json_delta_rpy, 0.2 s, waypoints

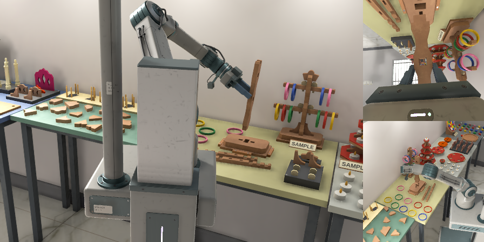R 511 -258 239, -28 -79 -55, 94 -33 -1, 47. Base. Camera -1018 -86 692, 93 6 -36, 8 -100 4

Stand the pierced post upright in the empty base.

{"arm": {"position": {"x": 3.5, "y": -0.9, "z": -6.9}, "rotation": {"roll": -4.3, "pitch": 1.3, "yaw": 0.0}, "grip": 0.34}}
